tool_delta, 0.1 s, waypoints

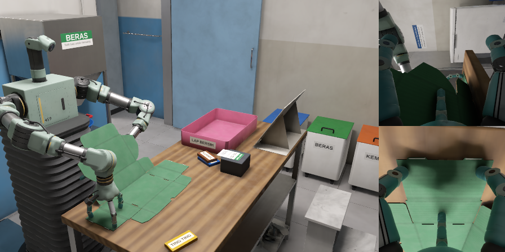R -307 798 1041, 0 100 0, -51 -1 86, 117, tips 0 -66 147, 58 34 147, -57 33 146. L -454 722 1292, -50 -4 -87, -41 89 20, 142, tips 0 82 147, 71 -41 147, -67 -41 148. Base. Camera 1664, 0 38 93, 100 -1 0

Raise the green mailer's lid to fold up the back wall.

R502500524501500500485t500500500i489493503m496497501 L473461500500499470500t500500501m492495496 B500499500
